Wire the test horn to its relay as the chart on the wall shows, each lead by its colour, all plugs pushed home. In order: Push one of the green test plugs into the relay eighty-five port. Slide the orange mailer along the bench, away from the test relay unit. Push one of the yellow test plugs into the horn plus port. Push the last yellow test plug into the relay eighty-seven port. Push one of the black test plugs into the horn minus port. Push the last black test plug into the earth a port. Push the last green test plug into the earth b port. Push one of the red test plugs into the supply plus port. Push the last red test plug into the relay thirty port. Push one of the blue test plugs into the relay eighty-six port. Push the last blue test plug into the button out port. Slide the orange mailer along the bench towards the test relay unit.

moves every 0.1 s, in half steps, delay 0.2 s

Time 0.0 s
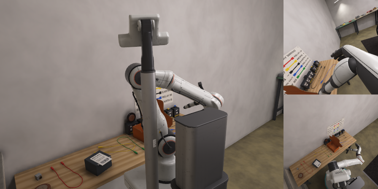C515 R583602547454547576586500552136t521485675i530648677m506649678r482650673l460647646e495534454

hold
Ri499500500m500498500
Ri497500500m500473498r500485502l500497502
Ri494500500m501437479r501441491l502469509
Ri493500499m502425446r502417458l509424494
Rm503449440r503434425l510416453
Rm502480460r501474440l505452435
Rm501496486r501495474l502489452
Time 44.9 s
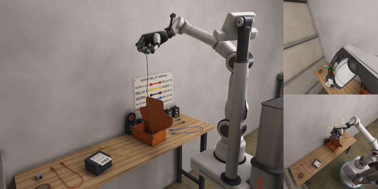C515 R503515529460566437411488544000t525553654i526578657m509564589r485561580l468560572e618529489

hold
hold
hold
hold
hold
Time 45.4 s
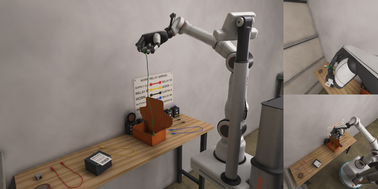C515 R503515529460566437411488544000t525553654i526578657m509564589r485561580l468560572e618529489

R506492503500502500500
R509484506500504502500
R515474510498508502500
R518468513498510502500
R523462518498512502500t501515491i503487492
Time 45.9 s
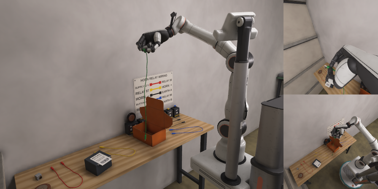C515 R504513529458566438412488546000t525553654i526578657m509564589r485561580l468560572e618529488

R531454523496514501500t501515492r500501499
R538448528496516501500t501513493i502488494
R543446533496518501500t501516491i502485492
R550442540496522501500t502519489i503483490l501500500
R559440546496524501500t502522487i504480487
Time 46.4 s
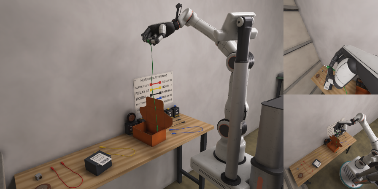C515 R511501536449563442419488558000t525553654i526578657m509564589r485562579l468560572e618529488

R570440554496526501500t503525485i505477485
R579442563496530501500t504528483i506475483
R590446573496534499500t504529482i505474482
R596454582496538499500t504529481
R599468591498538500500
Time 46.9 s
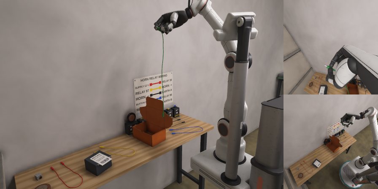C515 R529485551434560455438490577000t525553654i526578656m509564589r485562579l468560572e617529490

R598482595502538500500
R597496601504538499500
R595506602505538497500
R593520604505538495500
R588530605507538495500
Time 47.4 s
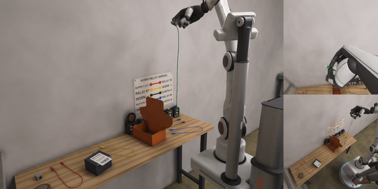C515 R555479578423561482469490595000t525554654i527578657m509564589r485562579l468560572e617529497

R582542606507538493500
R576552605506540491500
R570562604506540491500
R564568604506540491500
R557572600505538493500
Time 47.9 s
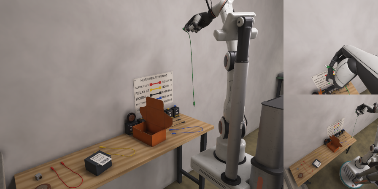C515 R578489609425565512504486599000t525554654i527578657m509564589r485562579l468560572e618529497

R548570591505534493500
R542568580506532491500
R537564573508530491500
R530558564507528493500
R525554557507524495500
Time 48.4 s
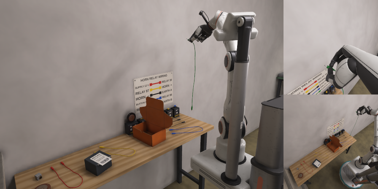C515 R593508635437569536532481593000t525554654i527578657m509564589r485562579l468560572e617529494

R523548548507522495500
R520542542505518497500
R515534535505514497500
R514530529505512497500
R511522520502510498500
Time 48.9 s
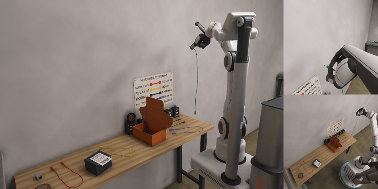C515 R600521650447568550549476584000t525554654i527578657m509564589r485562579l468560572e617529494

R506516513502508498500
R503508507
hold
hold
hold
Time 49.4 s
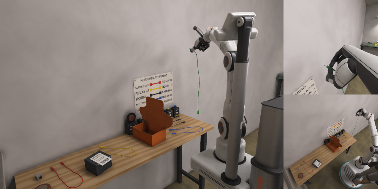C515 R602526655451568555554474580000t525554654i527578657m509564589r485562579l468560572e617529495

hold
hold
hold
R498498498
hold
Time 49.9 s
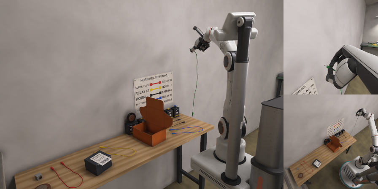C515 R602526655452568555554473580000t525554654i527578657m509564589r485562579l468560572e617529495

hold
hold
hold
hold
hold
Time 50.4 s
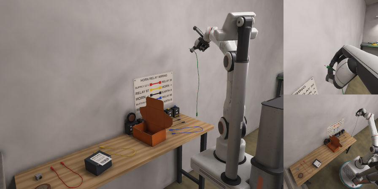C515 R602525655452568555554473580000t525554654i527578657m509564589r485562579l468560572e617529495

hold
R501518496498500500500
R499538492496502501500
R494556487494504501500
R489570480490504500500
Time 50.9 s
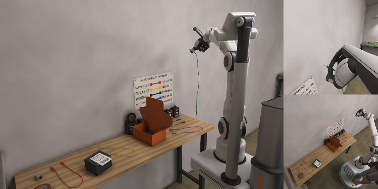C515 R602529655452569554554474580000t525554654i527578657m509564589r485562579l468560572e617529495

R486590471486506502500t504525483i504477485m500500499
R483604465484506501500t504522486i504481488m500501498r500501498l500501499
R484608463482506501500t503518489i502485491m500501497l500501498
R484610463480506501500m500500499l501500499
R484610463479506503500t504521487i504482489m500500501r500499500l501499501
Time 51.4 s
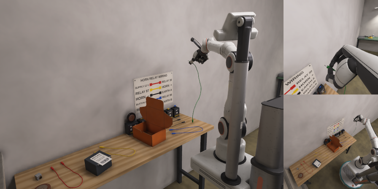C515 R598553648453574549558485580000t525553654i526578657m509565587r485562578l468560571e617529487

R484608463481506503500t504524485i505479487r500499501
R484608463482506501500t504526483i505477485m500500502
R482608463482504501500
R480608462479504503500
R476608462479506503500
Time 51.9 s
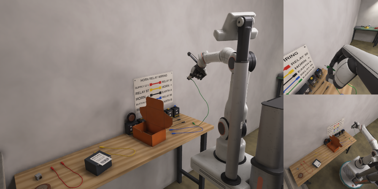C515 R594583637454580539564500577000t525553654i526578657m509565588r486561579l468560571e618529482

R469608465479506503500
R462606470477504502500t503523485i504479487
R453602474477504504500m500500499
R445598479477506504500t504524485
R434594483477506504500t504526483i504477485
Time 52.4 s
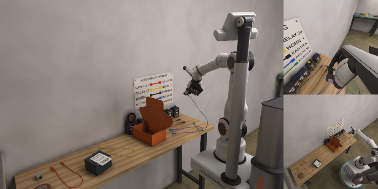C515 R585614628452584525567516572000t526553654i527578657m509564589r486561579l468560571e618529486

R427586490479504505500t504529481i505474482m500500501
R422584494479504503500l501500501
R420584493479504503500
R418582495481504505500t505529481
R418582495481504505500
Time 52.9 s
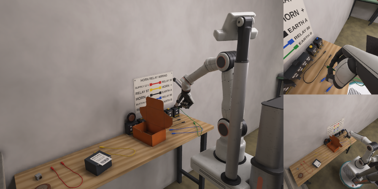C515 R565640624451586510570533563000t525554654i526578657m509564589r486561579l468560572e612530504

R420580495482504501500
R418580495484506501500
R427570498488506500500
R441558505492504501500
R457538513496502501500
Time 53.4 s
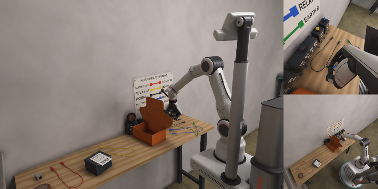C515 R542663622450586498573544553000t525554654i526578657m509564589r486561579l469560572e598538524

R473526518
R488510512
Rt504527482i505476484
Rt504525484i505478486m500500499
Rt503521487i503482489m500500498r500501498l500501499
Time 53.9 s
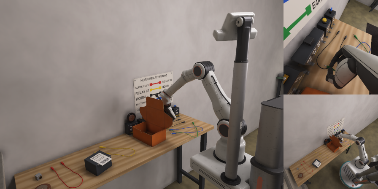C515 R533672625450586495574545550000t525554654i526578657m509564589r486561579l469560572e589545534

Rt503517490i503486492m500501497l500501498
Rt502513492i501489494m500500499l500500499
Ri500489494m500500501r499500500
R502496500
Rr500500501l501500501
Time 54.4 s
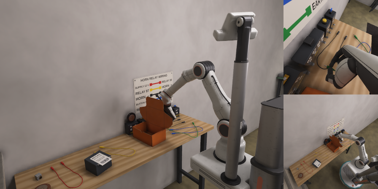C515 R533671625449586496573546550000t526553654i526578657m509565587r486562577l468560570e589545534

hold
R502498498
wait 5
R488502514500498500500
R475506528502496502500
R473510532502496502500
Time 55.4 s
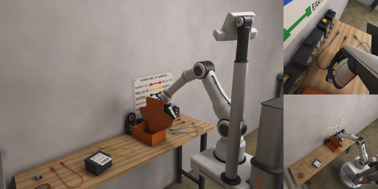C515 R533671625449586496573546550000t526553654i526578657m509565588r486562579l468560571e589545533

R477506531504498503500t503517490i503486492m500499501l501499501
R479502527504498503500
R482500523t502514492i502489494
R485500520
R490500515
